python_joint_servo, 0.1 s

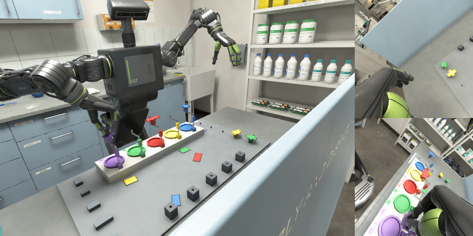R joints 84 79 -76 103 124 -81 -67, 382 -325 157, 3 0 -100, -1 100 0, 0, tips 15 42 124, 17 50 125, 7 44 64, -10 40 58, -21 40 52. L joints -7 129 28 123 103 -57 53, 413 257 300, 0 0 -100, -100 0 0, 96, tips 15 12 123, 21 -106 124, 4 -106 125, -13 -107 122, -28 -104 102. Torso joints 438. Base. Camera 961 -511 423, -70 59 -39, 66 75 -6
right.servo_j([1.457, 1.384, -1.322, 1.802, 2.161, -1.421, -1.175])
right.gripper.move(0.000)
right.move_thumb(0.015, 0.042, 0.124)
right.move_index(0.017, 0.050, 0.125)
right.move_middle(0.007, 0.044, 0.064)
right.move_ring(-0.010, 0.040, 0.058)
right.move_little(-0.021, 0.040, 0.052)
left.servo_j([-0.123, 2.256, 0.487, 2.144, 1.800, -0.996, 0.924])
left.gripper.move(0.096)
left.move_thumb(0.015, 0.012, 0.123)
left.move_index(0.021, -0.106, 0.124)
left.move_middle(0.004, -0.106, 0.125)
left.move_ring(-0.013, -0.107, 0.122)
left.move_little(-0.028, -0.104, 0.102)
torso.move(0.438)
base.move(0.000, 0.000, 0.000)

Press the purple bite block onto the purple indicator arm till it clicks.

right.servo_j([1.456, 1.381, -1.322, 1.796, 2.161, -1.420, -1.179])
right.move_thumb(0.018, 0.067, 0.112)
right.move_index(0.022, 0.023, 0.112)
right.move_middle(0.007, 0.045, 0.064)
right.move_ring(-0.010, 0.042, 0.057)
left.servo_j([-0.125, 2.257, 0.488, 2.143, 1.800, -0.995, 0.924])
